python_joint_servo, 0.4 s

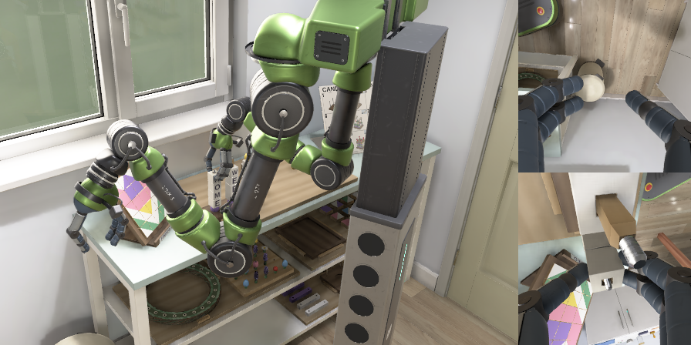R joints 6 -3 117 10 -81 -155, 485 -188 180, -4 42 -91, -92 33 20, 27, tips 0 -23 145, 12 21 146, -12 21 146. L joints 30 9 140 -25 -109 -159, 386 449 360, 6 4 -100, 39 92 6, 43, tips 0 30 146, 12 -30 146, -12 -29 146. Torso joints 686. Base. Camera -331 1142 1075, 38 -78 -49, -89 -46 3
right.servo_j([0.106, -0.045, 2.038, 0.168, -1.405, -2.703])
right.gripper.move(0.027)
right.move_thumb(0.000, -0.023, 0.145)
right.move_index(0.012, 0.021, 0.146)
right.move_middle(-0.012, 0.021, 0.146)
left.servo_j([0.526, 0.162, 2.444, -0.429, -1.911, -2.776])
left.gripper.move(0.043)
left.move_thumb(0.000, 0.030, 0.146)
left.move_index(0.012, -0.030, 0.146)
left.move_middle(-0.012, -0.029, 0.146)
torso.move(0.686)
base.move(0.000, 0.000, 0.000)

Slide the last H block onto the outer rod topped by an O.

right.servo_j([0.106, -0.035, 2.057, 0.171, -1.437, -2.704])
right.gripper.move(0.035)
right.move_thumb(0.000, -0.028, 0.145)
right.move_index(0.012, 0.026, 0.146)
right.move_middle(-0.012, 0.026, 0.147)
left.move_index(0.012, -0.029, 0.146)
left.move_middle(-0.012, -0.028, 0.146)
